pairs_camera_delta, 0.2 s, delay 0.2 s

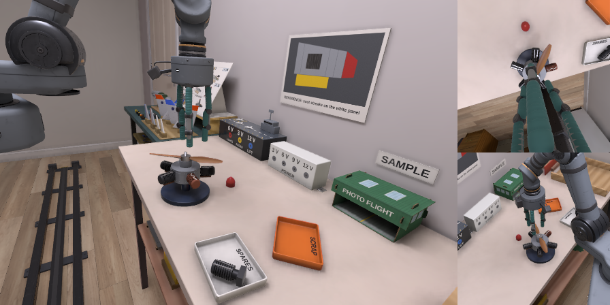R -97 -40 622, -6 93 36, 84 24 -49, 54. Base. Camera 1155, 6 -93 -36

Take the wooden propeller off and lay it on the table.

position x=-16 y=+16 z=-1 rotation rx=-0.7 ry=+4.7 rz=+2.4 | base forward=+0 left=+0 turn_left=+0.0
